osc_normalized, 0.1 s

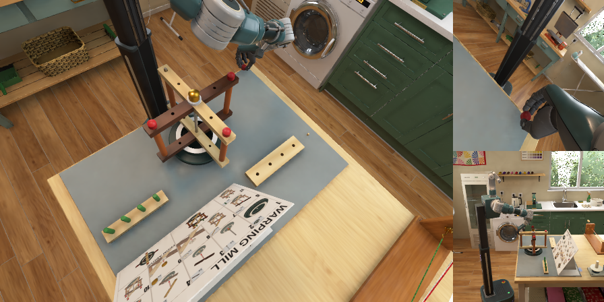R 393 85 49, 0 -1 -100, -99 17 -1, 14, tips 15 32 124, 22 61 126, 4 61 126, -13 55 122, -28 56 110. Base. Camera 584 -604 726, -11 41 -91, 89 44 9

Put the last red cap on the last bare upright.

[-0.014, -0.036, 0.136, 0.000, 0.000, 0.000, 1.00, 0.000, 0.000, 0.000, 0.000, 0.000, 0.000, 0.000, 0.000, 0.000, 0.000, 0.000, 0.000, 0.000, 0.000, 0.000, 0.000, 0.000, 0.000]
